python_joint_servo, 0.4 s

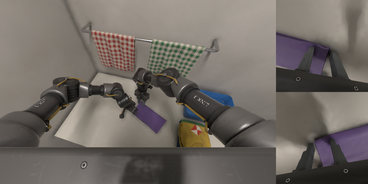R joints 70 -15 -130 33 -60 29 7, 511 -25 17, -26 4 -97, -62 -77 14, 37. L joints 61 15 -103 89 -51 -26 113, 442 34 17, 9 -25 -96, 67 73 -13, 37. Torso joints 855. Base. Head 0 56. Camera 119 0 759, 56 0 -83, 0 -100 0
right.servo_j([1.214, -0.254, -2.262, 0.569, -1.053, 0.510, 0.115])
right.gripper.move(0.037)
left.servo_j([1.068, 0.259, -1.801, 1.547, -0.885, -0.458, 1.965])
left.gripper.move(0.037)
torso.move(0.855)
base.move(0.000, 0.000, 0.000)
head.move(0.001, 0.977)

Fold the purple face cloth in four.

right.servo_j([1.213, -0.243, -2.250, 0.591, -1.057, 0.488, 0.119])
right.gripper.move(0.025)
left.servo_j([1.062, 0.256, -1.799, 1.537, -0.880, -0.439, 1.953])
left.gripper.move(0.029)
